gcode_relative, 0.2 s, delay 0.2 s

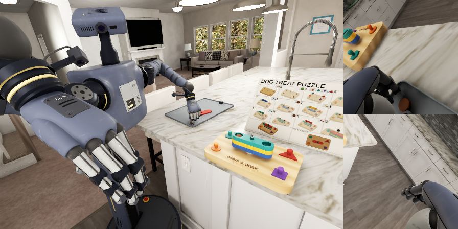R 366 -440 1233, 0 0 -100, 100 0 0, 96, tips 15 -12 123, 21 106 124, 4 106 125, -13 107 122, -28 104 102. L 297 333 934, 0 0 -100, -50 87 0, 12, tips 15 -28 124, 15 -65 125, 6 -44 74, -10 -40 66, -21 -39 59. Base. Camera 540 -584 1409, -35 85 -40, 94 34 -9

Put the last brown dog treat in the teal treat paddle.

T2 G91 G1 X0.5 Y-1.2 Z6.4 A0.0 B0.0 C0.0 S0.0
T2 M100 (thumb) 0.0 -1.2 -0.5
T2 M100 (middle) -0.2 0.0 -2.6
T2 M100 (ring) 0.0 -0.6 -1.4
